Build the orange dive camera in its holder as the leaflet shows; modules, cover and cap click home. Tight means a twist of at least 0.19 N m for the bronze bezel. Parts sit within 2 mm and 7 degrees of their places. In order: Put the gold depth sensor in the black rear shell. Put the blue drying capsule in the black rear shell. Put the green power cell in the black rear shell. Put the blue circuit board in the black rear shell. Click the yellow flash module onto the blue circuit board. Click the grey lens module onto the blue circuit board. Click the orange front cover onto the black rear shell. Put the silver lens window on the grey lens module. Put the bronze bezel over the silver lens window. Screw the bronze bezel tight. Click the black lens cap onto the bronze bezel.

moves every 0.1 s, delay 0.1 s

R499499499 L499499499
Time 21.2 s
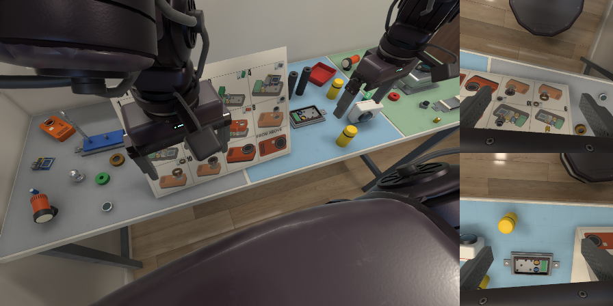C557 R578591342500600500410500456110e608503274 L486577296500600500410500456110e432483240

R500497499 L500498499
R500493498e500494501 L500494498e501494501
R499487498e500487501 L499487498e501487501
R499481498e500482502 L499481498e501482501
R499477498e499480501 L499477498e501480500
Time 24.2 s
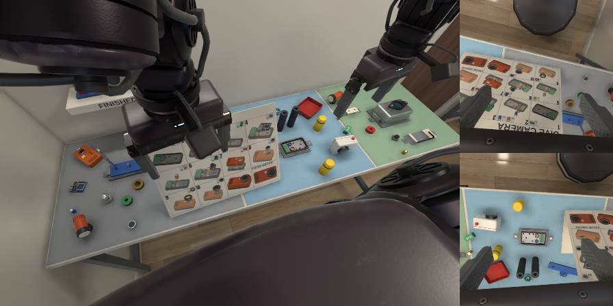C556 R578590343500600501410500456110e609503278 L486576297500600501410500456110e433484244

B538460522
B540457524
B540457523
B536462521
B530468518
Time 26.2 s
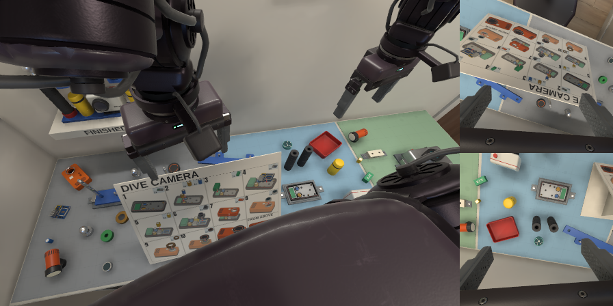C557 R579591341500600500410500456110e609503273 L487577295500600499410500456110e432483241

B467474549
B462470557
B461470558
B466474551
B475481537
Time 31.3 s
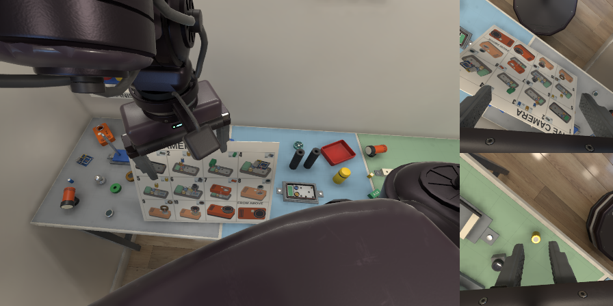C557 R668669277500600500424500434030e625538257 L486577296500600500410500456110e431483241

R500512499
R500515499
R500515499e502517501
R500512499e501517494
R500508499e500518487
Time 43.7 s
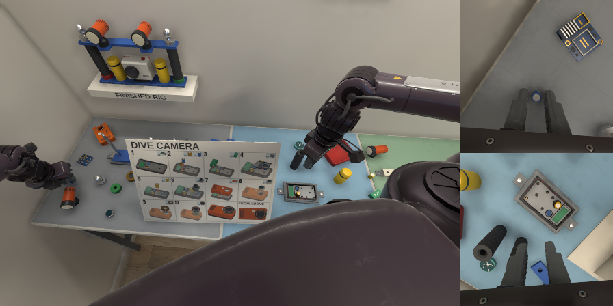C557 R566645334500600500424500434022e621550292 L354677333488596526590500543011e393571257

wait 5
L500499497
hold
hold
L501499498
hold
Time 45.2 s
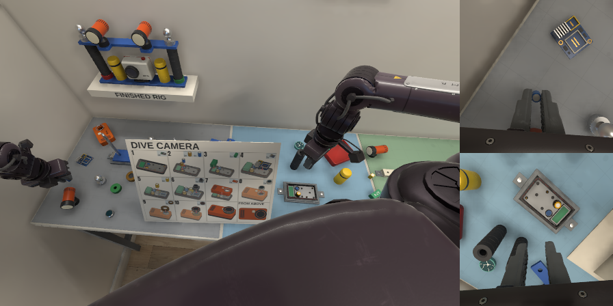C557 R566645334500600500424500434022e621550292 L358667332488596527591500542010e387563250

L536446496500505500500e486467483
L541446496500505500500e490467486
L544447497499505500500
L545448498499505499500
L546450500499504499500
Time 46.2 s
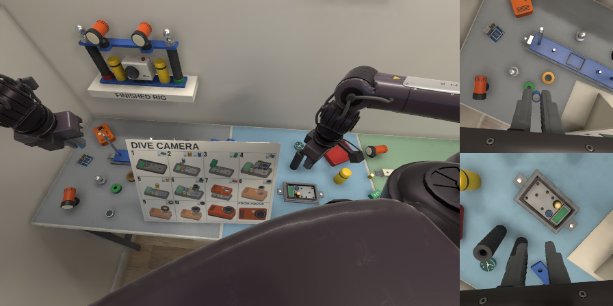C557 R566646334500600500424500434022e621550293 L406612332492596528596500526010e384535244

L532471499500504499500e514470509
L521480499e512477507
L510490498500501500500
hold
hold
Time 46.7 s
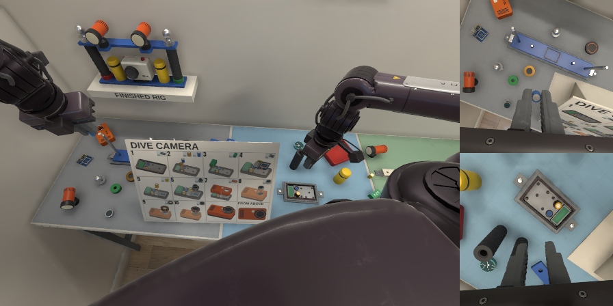C557 R566646334500600500424500434022e620550293 L416603332493596529597500523010e388525246

hold
hold
hold
hold
hold
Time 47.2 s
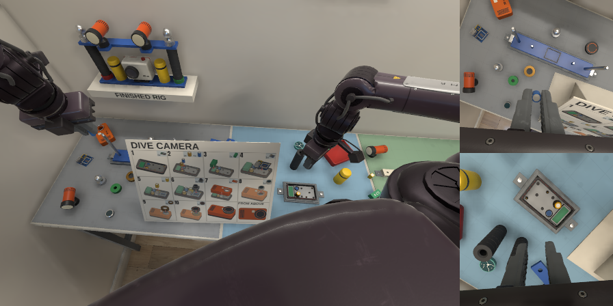C557 R566646334500600500424500434022e620550293 L416603332493596529597500523010e388525246

hold
B500499499
B498495492
B493486479
B488475465
B484466452
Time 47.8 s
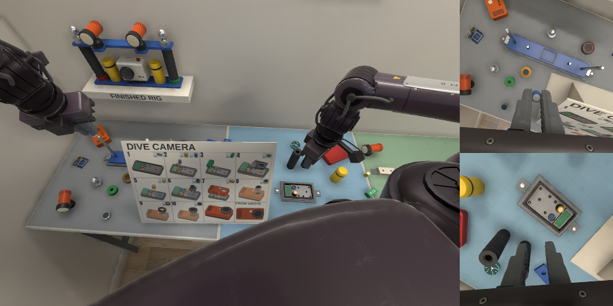C557 R567645334501600500424501434022e627550291 L417603332494596529597499523010e394525248

B481459442
L505498500 B478455434
B477452430
B476451429
B476453431
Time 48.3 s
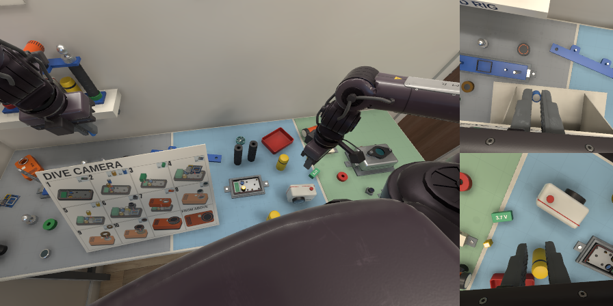C557 R566646334500600500424500435022e625550289 L416602332493596528597500523010e392525249

B478456435
B481462443
B485469454
B490477467
B495486481
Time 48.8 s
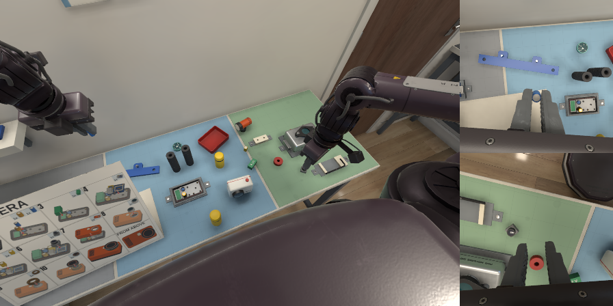C557 R565646334500600500424500434022e620550292 L415602332493596529597501523010e387525247

hold
hold
hold
hold
hold
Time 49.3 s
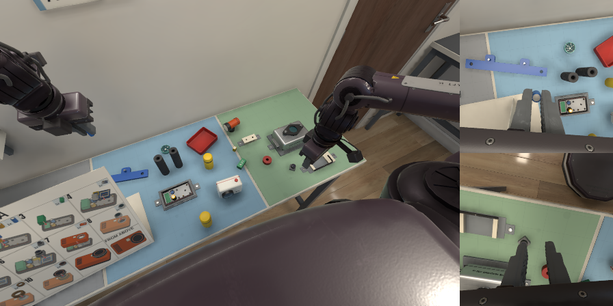C557 R566645334501600500425501434022e622550293 L416603332494596529597500523010e390525246

hold
hold
hold
hold
hold
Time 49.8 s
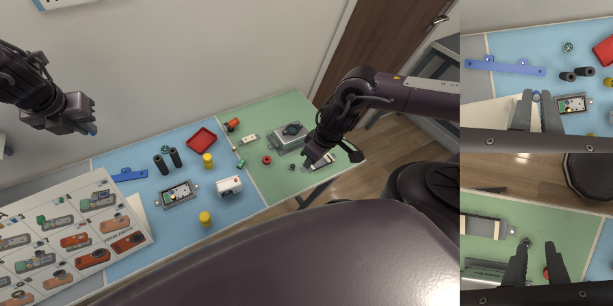C557 R566646334500600500424500435022e620550293 L416603332493596529597500523010e388525246

L509507497500498500500
L520516496501495500500
L532526496501492500500
L539534495500490500500
L544542493499490500500
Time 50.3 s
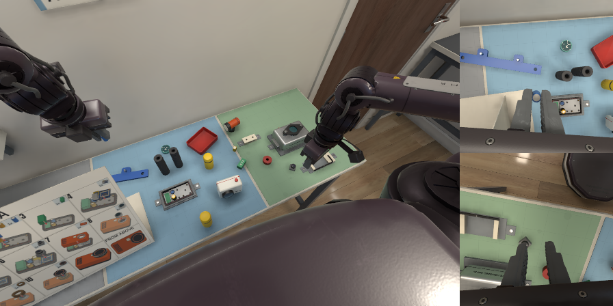C557 R566646334500600500424500434022e621550293 L426611331491595528595500532010e392529255

L543546493500490500500
L536552491501492500500e521525531
L528557489500495499500e518529525
L519560488e514534519
R499499498 L512561488e511537515
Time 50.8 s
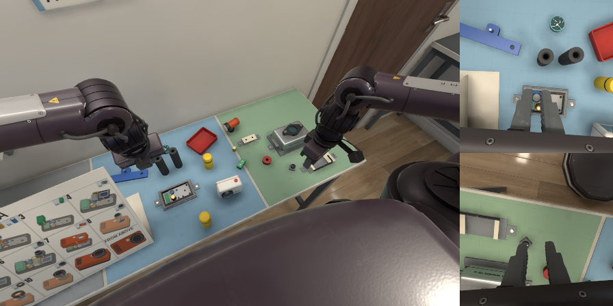C557 R566646334500600500424500434022e620550293 L446640327487596526589500545010e402544270

L508559488e509535510
L506553489501501500500e509531507
L504539492
L503525494
L501512496
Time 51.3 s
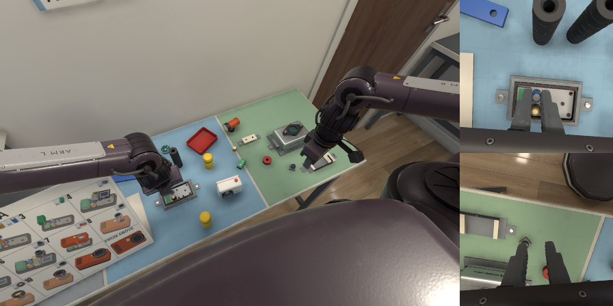C557 R566646334500600500424500434022e620550293 L450668323487596526590500544010e407559273

hold
hold
hold
hold
L500503499
L501506499
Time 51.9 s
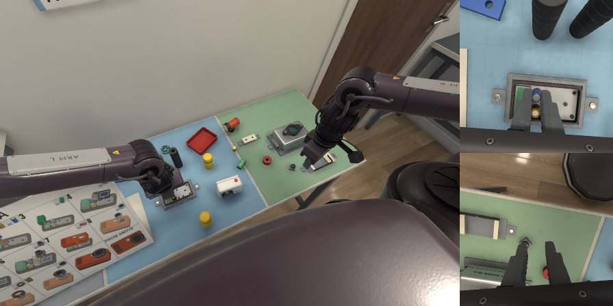C557 R566646334500600500424500434022e620550293 L450671322487596526590500544010e407560273

L501506498
L500504498
hold
hold
hold
L500501499
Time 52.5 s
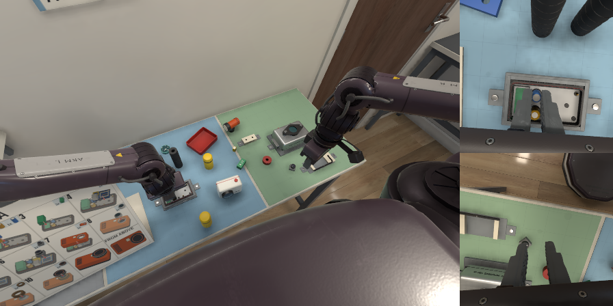C557 R566646334500600500424500434022e620550293 L450673322487596526590500544010e407561274

L500502499500500499500
L500503499
L499502499
L500502499500500500500
L500502499
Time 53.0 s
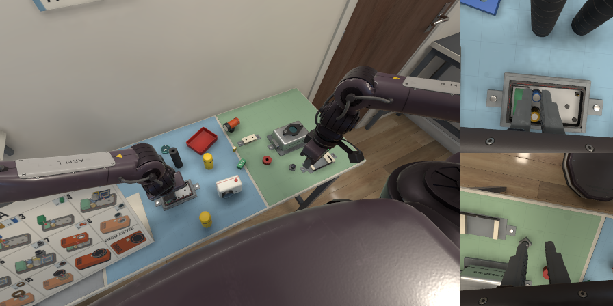C557 R566646334500600500424500434022e620550293 L450674322488596526590500544010e407562274

L500502498
hold
hold
L499500498500500500510
L499500498500500500509
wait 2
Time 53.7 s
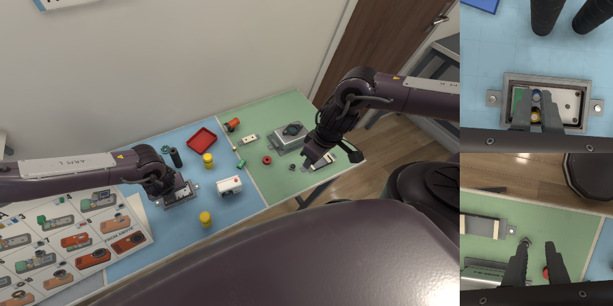C557 R566646334500600500424500434022e620550293 L450675322487596526590500544020e407562274

R495501501500499500536 L500492499
R486504504500498500500 L500481497499499500500
R473509510500496500500 L501468491497497498500
R461514515500494500500 L503456479493494496500e488475494
R452517519500492500500 L501450468489490494500e484472490
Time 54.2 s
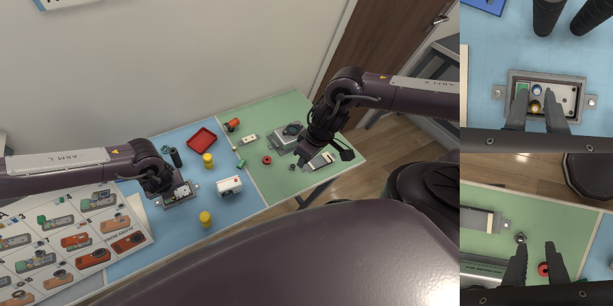C557 R557649338500600500428500431022e613555304 L451665319489597523588499547019e403555272

R447518520500491500500 L498449460487486492500e480475483
R445519520501491500500 L489449461488485492500
R445520520501491500500 L474449468491486494500e471470466
R448522516501491500500 L461450476494488496500e476455461
R453523512501491500500 L456453482496489497500e479458457
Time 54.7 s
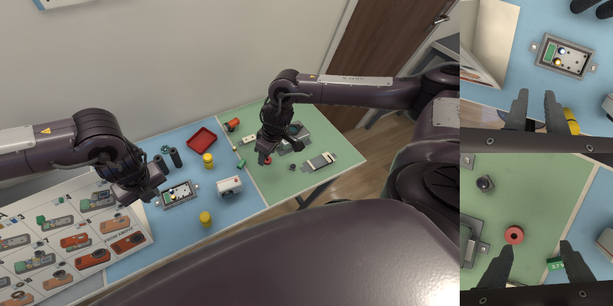C557 R526662350501600499441500419058e590567325 L442634301499600502573499568019e390537255

R464521508501492500500 L453454486498489498500e484464455
R476517504500494501500 L450455489498490499500e487471455
R487510501500497501500 L452458491499492500500e493476460
R495504499 L455461493500492500500e498479467
L462468495500493501500
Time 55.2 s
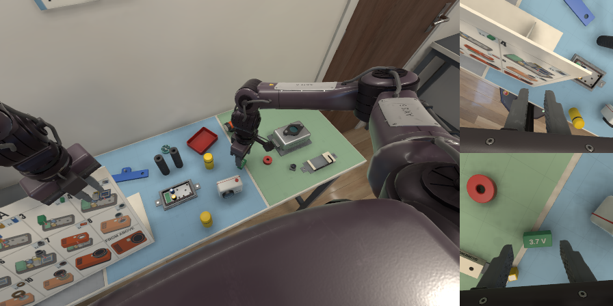C557 R514670353500600499449500414058e578572329 L419613296501600500561499579019e384521231

R501499499 L473478497500496501500
L484488498499498500500e502493495
Le503493500
L500498499
L501499499
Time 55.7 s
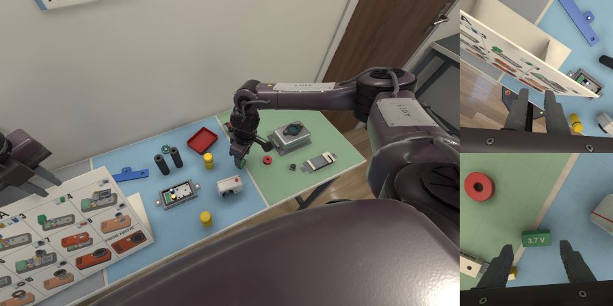C557 R514670353500600499449500414058e578572329 L408605295501600500556500583019e385519226

hold
hold
R500505498
R500511498
R501515499
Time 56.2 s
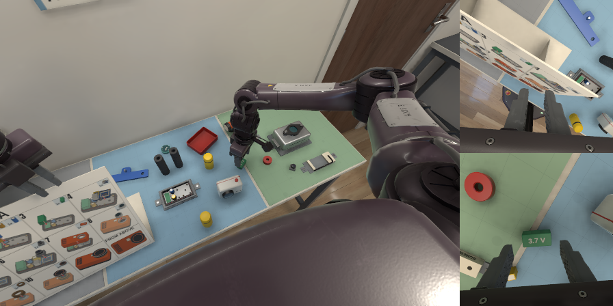C557 R514671352500600499449500414058e578573329 L408604295501600500556500583019e384519226

R501515499501501500500
R501512498
R500508499
R500503499
hold
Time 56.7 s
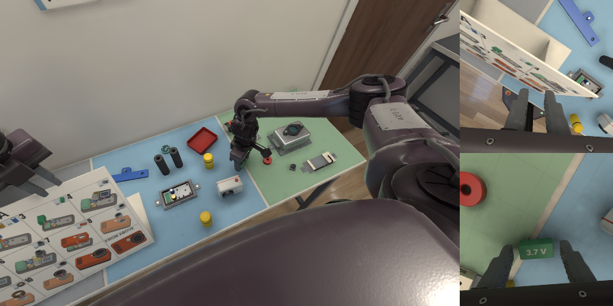C557 R514678352500600500448500414058e576576329 L408604295501600500556500583019e384519226

R501499499500500500479
hold
hold
hold
hold
hold
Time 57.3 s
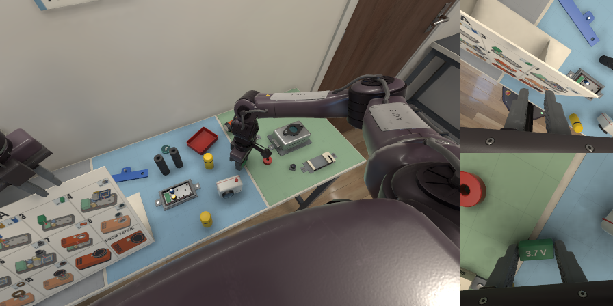C557 R514678352500600500448500414041e576576329 L408604295501600500556500583019e384519226

hold
R500499499
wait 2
R498488498500499500490
R494476496500497500500
R484466490501492501500
R473460483501487502500e490486508
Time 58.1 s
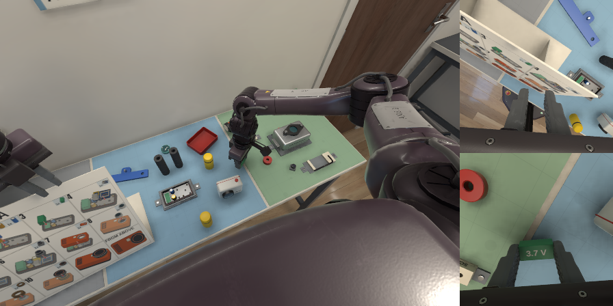C557 R511669350499600501454500411041e577573329 L408604295501600499556500583019e384519226

R462459478501482503500e478478513
R454465473501478503500e468474515
R448477471500477502500e458483513
R445489470500478501500e448491510
R444498469500479500500e442491506
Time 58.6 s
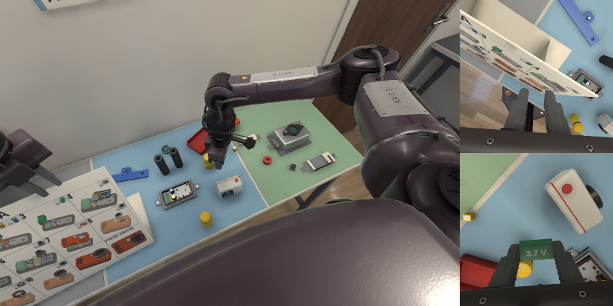C557 R485654336495600501491500400041e559563336 L408604295501600499556500583019e385519226

R443502470500480500500e438494500
R444507471500480499500
R446513472500480499500
R454522475501480498500
R464527479501482498500
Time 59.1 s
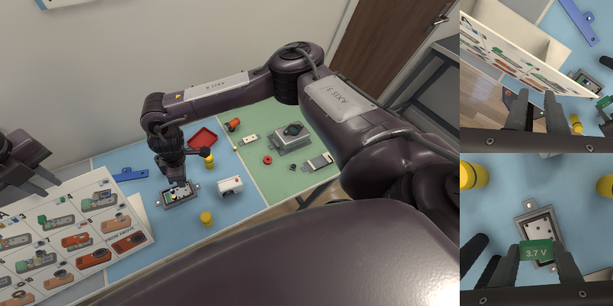C557 R456661321498600499530500404041e525565331 L408605295501600500556500583019e385519226

R476525486501487499500
R488518493501492499500
R496509497501496500500
hold
hold
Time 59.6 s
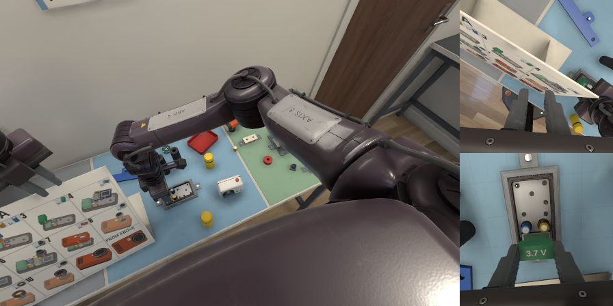C557 R448669317500600500543500410041e515569325 L408604295501600500556500583019e385519227

R502499499500500500500
hold
hold
R502500500
R503500500
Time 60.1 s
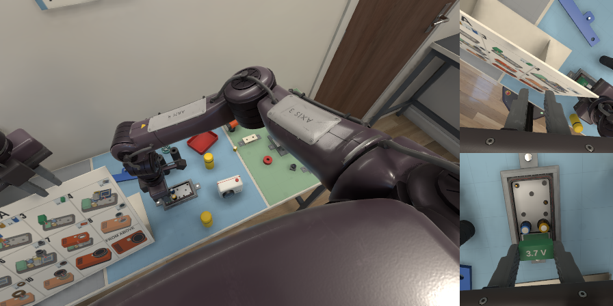C557 R448669317500600500543500410041e515569325 L408605295501600500556500583019e385519226

R503499500
hold
hold
hold
R501505499
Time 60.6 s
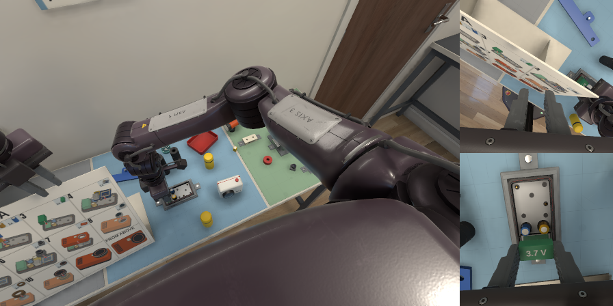C557 R449669317500600500543500410041e515569325 L408604295501600500556500583019e385519226

R500509499500499500500
R500509499
R500506500
R502503500
hold
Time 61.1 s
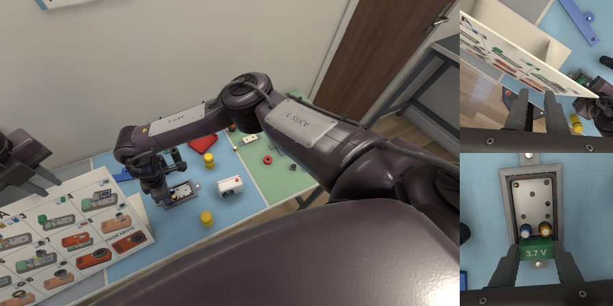C557 R448673317500600500544500410041e514571323 L408604295501600500556500583019e385519226

hold
hold
R501501499
R501502499
R502502499
R502502500
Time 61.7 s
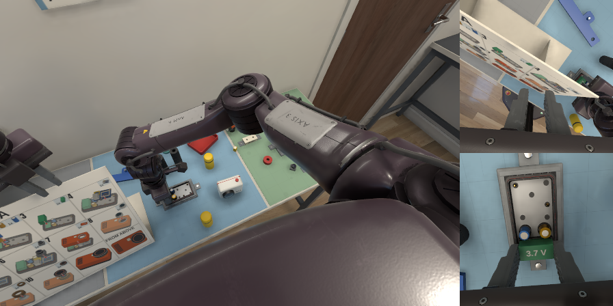C557 R448674317500600500544500410041e514572323 L408604295501600500556500583019e385519226

R502503500
R501502500
hold
R501500499
hold
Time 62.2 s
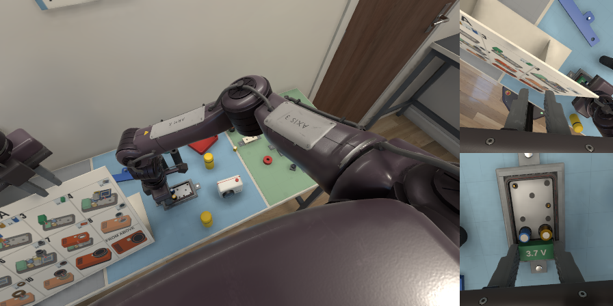C557 R448675317500600500544500410041e514572323 L408604295501600500556500583019e385519226

hold
R502500499500500500510
R502500499500500500509
hold
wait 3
R503493500
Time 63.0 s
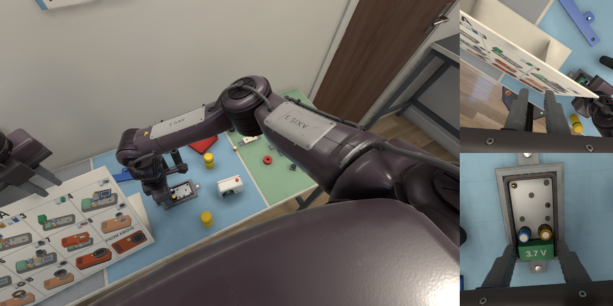C557 R448676317500600500544500410050e514572323 L408604295501600500556500583019e385519226

R505482501e501489505
R513471504500501500500e511482512
R527463507e527477520
R540460511500502500500
R551463514500502500500e548473522
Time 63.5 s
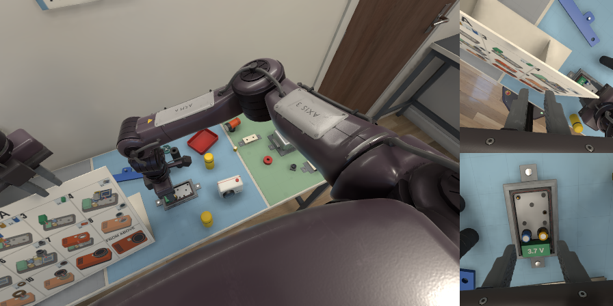C557 R457662320500600501543500410050e526562332 L408605295501600500556500583019e386519227

R557470515499503500500e552470518
R560477516499504500500
R562482516500505499500
R563486517500505499500
R564490518499505500500e563489494
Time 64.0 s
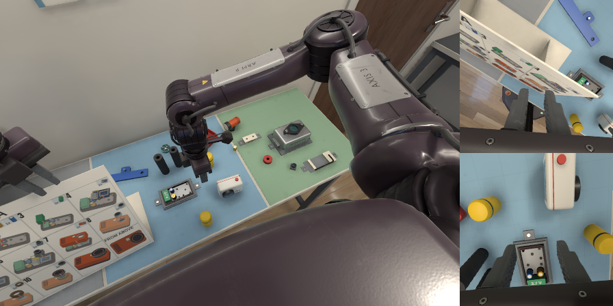C557 R487647329500600501536501407050e558550337 L408603295501600500556500583019e385518226

R564492518499506500500
R563494518500506500500
R564496518500506499500
R561496517500506499500
R556497515500506500500
